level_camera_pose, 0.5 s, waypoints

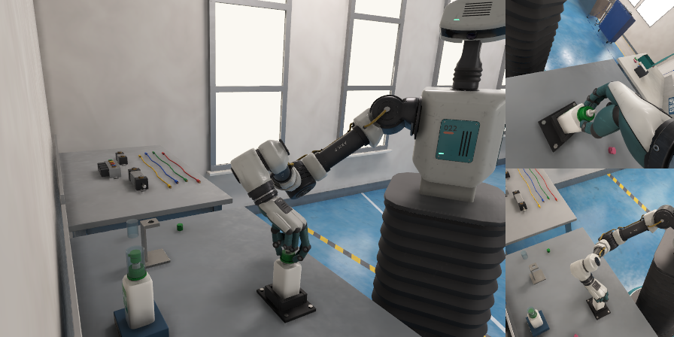R 95 419 748, 0 100 0, 86 -1 -50, 28, tips 15 25 125, 23 67 126, 6 69 126, -10 40 66, -22 39 60. Base. Camera 1375, 1 28 96, 100 -2 0
R524605437500600500586499450028t500500500i500500500m500500500r500500500l500500500 B500500500

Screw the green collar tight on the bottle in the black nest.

R523605438500600500535500406010t502525492i499488496m499487495r500500496l501500496
